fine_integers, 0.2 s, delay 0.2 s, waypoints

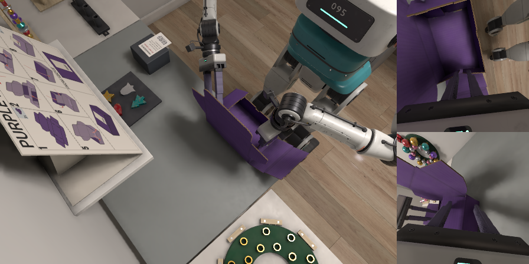R 506 -116 885, 49 69 -53, 1 -61 -79, 69. L 465 106 880, -2 -7 -100, -100 9 1, 26. Base. Camera 880 244 1767, -26 -32 -91, -77 64 0
50577,-11623,88460,-21641,2744,-5732,6899,46477,10566,87962,20727,-22761,674,2597,0,0,0

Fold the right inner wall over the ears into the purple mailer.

50614,-10207,86796,-24748,2323,-8219,6262,46521,10601,87713,20817,-22770,834,2581,-59,12,1
